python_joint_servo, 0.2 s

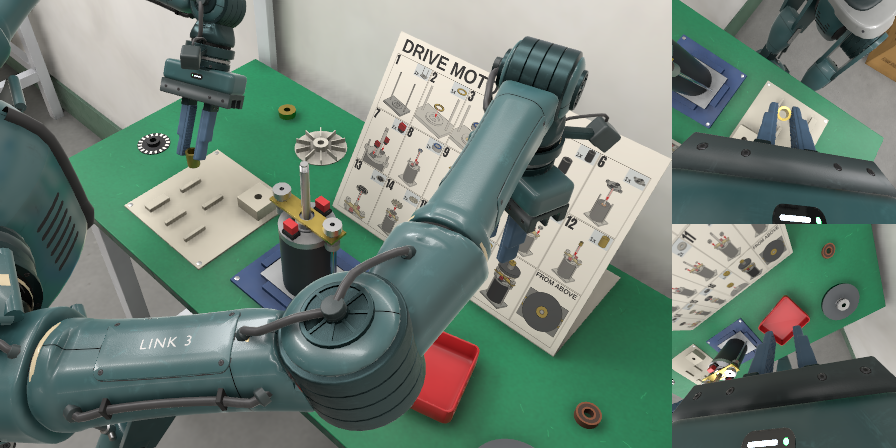R joints 109 34 -98 68 -76 99 -147, 559 -240 1046, -1 0 -100, 2 -100 0, 26. L joints 99 58 -100 115 -52 82 -85, 321 164 955, -43 -38 -82, -66 75 1, 18. Torso joints 346. Base. Camera 186 -603 1587, 30 62 -73, 90 -43 0
right.servo_j([1.904, 0.599, -1.715, 1.191, -1.330, 1.723, -2.570])
right.gripper.move(0.026)
left.servo_j([1.732, 1.008, -1.749, 2.007, -0.900, 1.434, -1.490])
left.gripper.move(0.018)
torso.move(0.346)
base.move(0.000, 0.000, 0.000)

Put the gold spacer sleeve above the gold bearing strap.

right.servo_j([1.905, 0.599, -1.715, 1.189, -1.329, 1.725, -2.571])
left.servo_j([1.778, 0.849, -1.706, 1.892, -0.835, 1.426, -1.388])
left.gripper.move(0.000)
